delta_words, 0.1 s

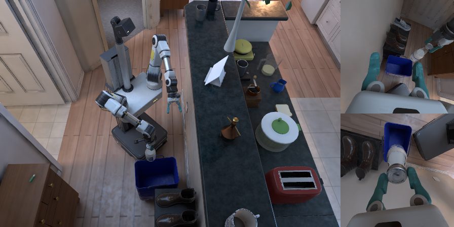R -94 1418 681, 0 100 0, -51 0 86, 41. L 64 1304 879, 11 57 -82, -99 0 -14, 72. Camera 2340, 2 83 55, 100 -3 0

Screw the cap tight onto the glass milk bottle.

R down 1 tipaway 0 close 9 L down 3
